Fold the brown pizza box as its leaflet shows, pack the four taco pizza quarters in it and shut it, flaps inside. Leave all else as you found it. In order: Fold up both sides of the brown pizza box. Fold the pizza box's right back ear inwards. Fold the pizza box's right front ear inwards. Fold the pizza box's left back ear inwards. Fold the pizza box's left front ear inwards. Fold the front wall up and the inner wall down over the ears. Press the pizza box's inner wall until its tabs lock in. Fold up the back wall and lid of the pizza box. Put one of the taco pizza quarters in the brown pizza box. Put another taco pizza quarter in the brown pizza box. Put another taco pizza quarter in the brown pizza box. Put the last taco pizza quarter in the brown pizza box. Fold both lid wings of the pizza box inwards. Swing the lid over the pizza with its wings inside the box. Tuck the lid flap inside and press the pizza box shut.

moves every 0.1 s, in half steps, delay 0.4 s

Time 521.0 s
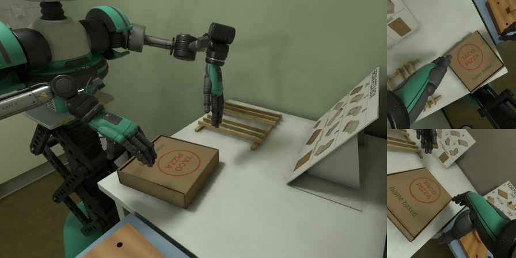C530 R455588375507600499598493483096t516488623i521606624m504606626r487607622l472604602e353552344 L498575434430569519448432552030t555396574i527356597m505347602r482355597l460377585e491550511

hold
R500500500
hold
hold
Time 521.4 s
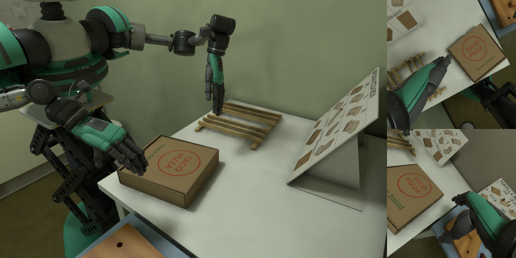C530 R452585366509600498598491483096t516488623i521606624m504606626r487607622l472604602e344545344 L499572444430568520448432552030t555396574i527356597m505347602r482355597l460377585e490548522

L498500501
hold
hold
hold
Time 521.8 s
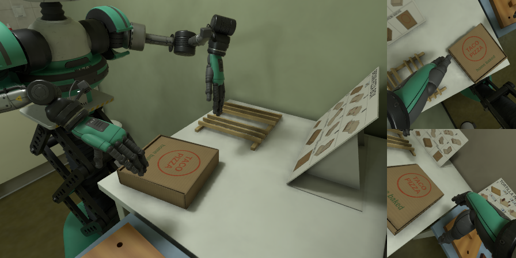C530 R452585366509600498598491483096t516488623i521606624m504606626r487607622l472604602e343545344 L499572444430568520448432551030t555396574i527356597m505347602r482355597l460377585e490548522

hold
hold
hold
hold
